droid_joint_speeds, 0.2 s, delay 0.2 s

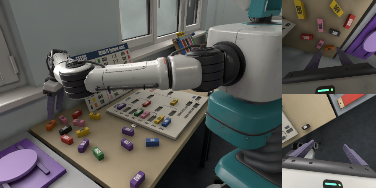R joints 101 88 -85 118 -82 104 -138, 340 -419 175, 0 0 -100, -19 -98 0, 128. L joints 81 62 -79 63 69 -81 -121, 556 592 82, 17 27 -95, -84 54 0, 65. Torso joints 311. Base. Camera -248 570 488, 80 -42 -43, -48 -88 -4

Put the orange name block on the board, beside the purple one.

[0.00, 0.00, 0.00, 0.00, 0.00, 0.00, 0.00, 0.00, -0.05, 0.00, 0.00, -0.02, 0.00, 0.06, 0.00, 0.49, 0.000, 0.000, 0.000, 0.00]
